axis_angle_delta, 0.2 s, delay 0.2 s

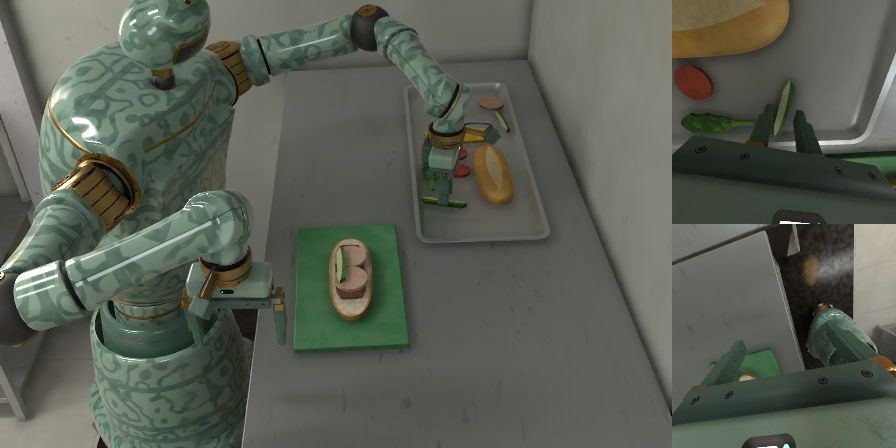R 454 -362 958, 0 0 -100, -95 -31 0, 110. L 610 204 852, 0 0 -100, 8 -100 0, 28. Base. Camera 918 -1048 1774, -32 73 -61, 93 36 -6

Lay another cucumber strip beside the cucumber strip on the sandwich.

left position: -0.2 0.1 -0.9; rotation: 0.01 0.08 -1.00 0.5; gripper: 2.5
base: 0.0 0.0 0.0
